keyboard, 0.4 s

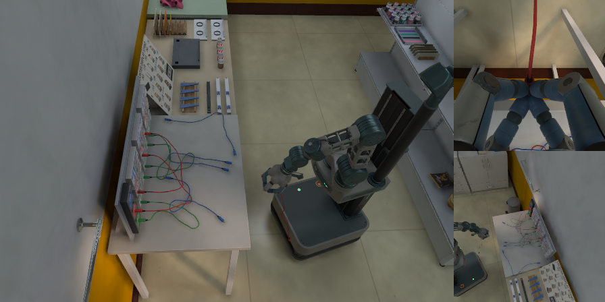R 248 1354 833, -37 93 -1, -62 -26 -74, 4, tips 0 -14 156, 14 0 156, 0 9 154, -10 0 154. Base. Camera 2189, 3 79 61, 100 -4 0

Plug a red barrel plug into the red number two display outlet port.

> r37 x4
